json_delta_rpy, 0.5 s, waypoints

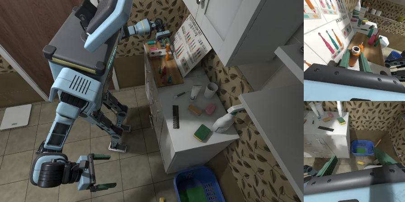R 240 -516 254, 75 26 -61, 47 -86 21, 110. L 413 500 95, 47 -81 -35, -87 -49 -1, 27. Base. Camera 416 -622 974, -6 54 -84, 99 13 1

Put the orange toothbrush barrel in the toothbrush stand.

{"right": {"position": {"x": 0.0, "y": 0.0, "z": 0.1}}, "left": {"position": {"x": 1.5, "y": 0.5, "z": -13.1}, "rotation": {"roll": 0.1, "pitch": -0.1, "yaw": 0.0}, "grip": 0.00}, "base": {"forward": -0.3, "left": 0.4, "turn_left": 0.0}}
